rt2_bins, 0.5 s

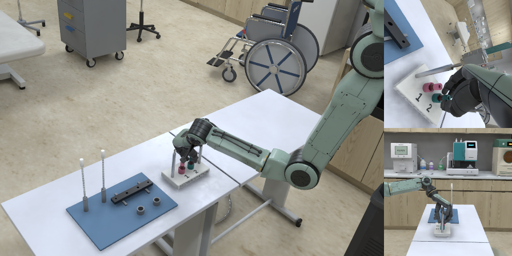R 580 40 810, -7 -45 -89, 100 -5 -6, 14, tips 19 37 149, 31 70 150, 8 72 150, -13 50 71. Camera -179 942 1742, 54 -63 -56, -71 -69 9

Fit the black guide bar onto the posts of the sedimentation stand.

0 131 145 199 143 125 127 157 128 119 128 128 140 128 128 139 128 128 128 134
